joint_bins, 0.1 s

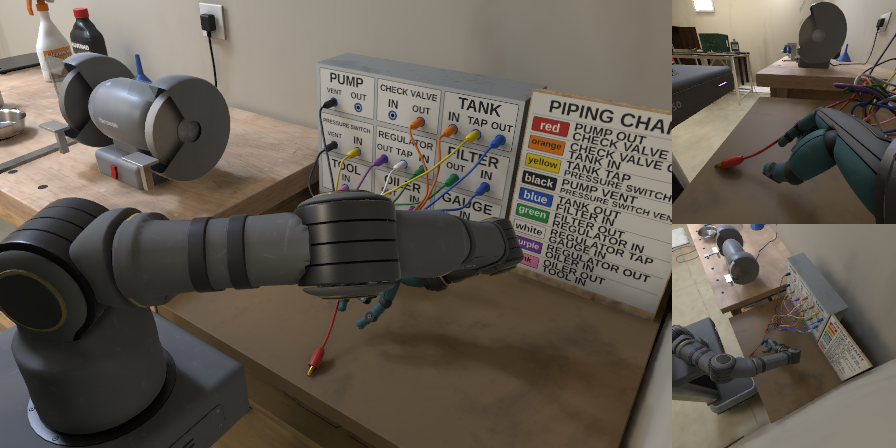R joints 63 79 55 71 -15 97 -74, 374 -111 50, -67 25 -70, 25 96 10, 16, tips 13 19 105, 12 60 105, 6 36 62. Torso joints 544. Base. Camera -119 -444 550, 69 51 -51, 59 -81 -1

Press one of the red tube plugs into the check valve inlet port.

131 125 129 138 124 125 122 52 128 128 128 128 128 128 128 128 128 128 128 128 128
